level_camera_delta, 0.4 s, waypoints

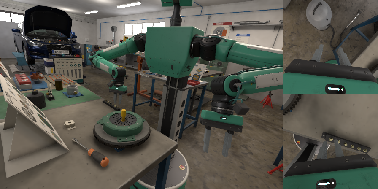R -134 383 903, -1 100 0, -96 -1 26, 22. L 264 293 366, -8 94 -33, -96 1 27, 46. Base. Camera 445, 3 33 94, 100 -9 0

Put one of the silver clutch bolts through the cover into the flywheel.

R500527499500505499500 L500500500 B500500500
